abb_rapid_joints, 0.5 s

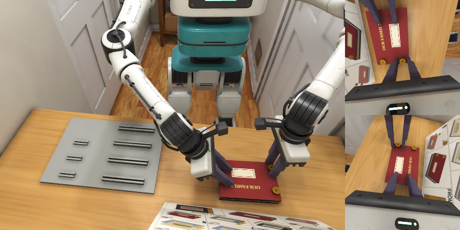R joints 79 15 -92 52 115 -59 -61, 600 13 43, 3 58 -82, 100 -4 0, 34. L joints 99 18 -121 66 -70 69 133, 571 150 42, 0 0 -100, -100 -3 0, 32. Torso joints 374. Base. Camera 920 -130 686, -65 -3 -76, -2 100 -2
T_ROB_R: MoveAbsJ [78.9,14.8,-91.9,52.0,115.3,-59.1,-61.0], vmax, fine, tool0;
T_ROB_R: g_MoveTo 33.5;
T_ROB_L: MoveAbsJ [98.8,18.3,-120.7,66.1,-70.2,68.6,133.3], vmax, fine, tool0;
T_ROB_L: g_MoveTo 31.6;
Set_torso [373.8];
Set_base [0.0,0.0,0.0];

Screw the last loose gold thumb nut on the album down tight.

T_ROB_R: MoveAbsJ [78.7,14.6,-92.0,51.7,115.2,-58.9,-61.2], vmax, fine, tool0;
T_ROB_L: MoveAbsJ [100.7,17.0,-124.7,66.0,-66.4,66.6,166.6], vmax, fine, tool0;
Set_base [-0.1,0.1,0.0];
